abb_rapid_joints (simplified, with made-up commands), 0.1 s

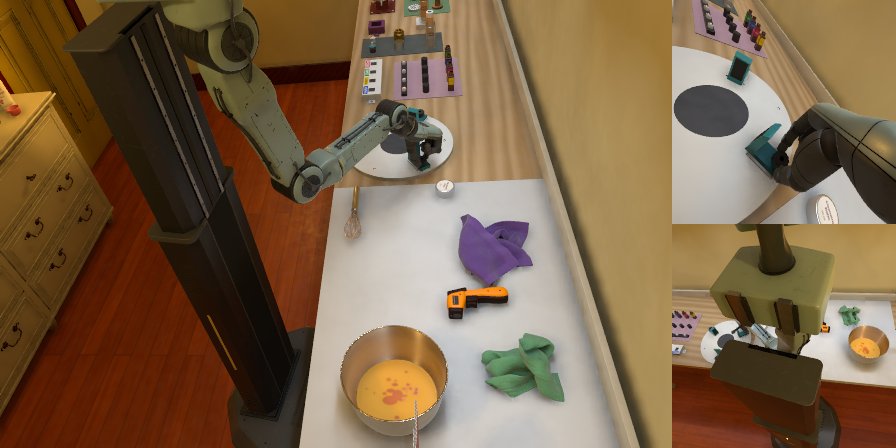R joints -60 8 87 -6 -57 10, 360 485 35, 0 0 -100, 62 79 0, 11, tips 14 35 149, 25 77 150, 8 54 84, -14 50 75. Torso joints 834. Base. Camera 567 -818 1074, -27 67 -70, 96 25 -14
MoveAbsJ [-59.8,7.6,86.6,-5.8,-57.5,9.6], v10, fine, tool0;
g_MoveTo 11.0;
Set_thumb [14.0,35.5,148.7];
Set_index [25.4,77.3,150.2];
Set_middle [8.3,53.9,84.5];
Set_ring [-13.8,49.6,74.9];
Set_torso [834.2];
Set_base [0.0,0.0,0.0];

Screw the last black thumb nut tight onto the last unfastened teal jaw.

MoveAbsJ [-59.9,7.6,86.7,-5.8,-57.6,9.7], v10, fine, tool0;
g_MoveTo 15.6;
Set_thumb [14.3,31.9,148.8];
Set_index [26.1,81.8,150.2];
Set_middle [8.3,53.9,83.7];
Set_ring [-13.7,49.6,74.1];
